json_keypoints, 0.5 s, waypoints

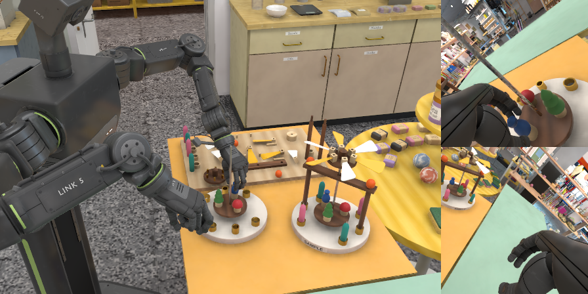R 454 -250 334, 0 0 -100, 99 17 0, 30, tips 12 18 104, 20 61 105, 6 60 105, -8 34 55, -18 33 50. L 439 179 101, 6 -10 -99, -78 61 -11, 29, tips 12 -18 104, 20 -60 105, 5 -60 105, -8 -34 56, -18 -33 50. Base. Camera 668 -802 909, -22 80 -56, 97 26 -1
{"right": {"points": [453.9, -249.9, 454.5, 429.1, -254.7, 334.5, 478.3, -246.3, 334.4], "thumb": [12.3, 18.2, 104.3], "index": [19.9, 60.7, 105.2], "middle": [5.6, 60.5, 105.1], "ring": [-8.4, 34.1, 55.2], "little": [-17.8, 32.6, 50.2]}, "left": {"points": [432.5, 191.4, 219.7, 420.0, 194.4, 97.9, 458.6, 164.4, 103.1], "thumb": [12.0, -18.4, 104.4], "index": [19.7, -59.9, 105.5], "middle": [5.3, -60.4, 105.3], "ring": [-8.3, -33.8, 55.6], "little": [-17.8, -32.9, 49.7]}, "base": [0.0, 0.0, 0.000]}

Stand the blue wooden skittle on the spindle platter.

{"right": {"points": [454.4, -250.4, 454.2, 429.5, -255.1, 334.2, 478.8, -246.7, 334.1], "thumb": [12.4, 18.0, 104.3], "index": [20.0, 60.2, 105.0], "middle": [5.6, 60.2, 105.1], "ring": [-8.7, 34.0, 54.5], "little": [-17.3, 32.7, 49.6]}, "left": {"points": [448.4, 186.3, 220.8, 425.5, 194.5, 100.8, 464.0, 164.1, 101.4], "thumb": [12.1, -18.1, 104.4], "index": [19.7, -59.5, 105.4], "middle": [5.4, -60.3, 105.3], "ring": [-8.4, -33.7, 54.9], "little": [-17.4, -33.4, 49.0]}, "base": [-0.1, 0.1, 0.000]}
